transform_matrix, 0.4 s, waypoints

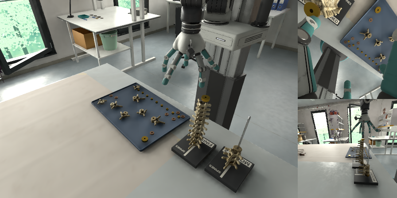R 523 268 294, 0 0 -100, -12 -99 0, 152, tips 0 -84 146, 113 -37 129, 49 68 147, -49 68 147, -109 -35 133. Base. Camera 977 705 626, -45 -68 -59, -83 56 -2
matrix: 0.993 -0.118 -0.001 0.523 -0.118 -0.993 -0.002 0.268 -0.001 0.002 -1.000 0.294; gripper: 0.152; thumb: 0.000 -0.084 0.146; index: 0.113 -0.037 0.129; middle: 0.049 0.068 0.147; ring: -0.049 0.068 0.147; little: -0.109 -0.035 0.133
base: 0.000 0.000 0.000

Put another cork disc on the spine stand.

matrix: 0.993 -0.118 0.000 0.522 -0.118 -0.993 -0.004 0.270 0.000 0.004 -1.000 0.294; thumb: 0.000 -0.085 0.147; index: 0.112 -0.036 0.129; middle: 0.050 0.069 0.147; little: -0.113 -0.036 0.129
base: 0.002 -0.015 -0.002
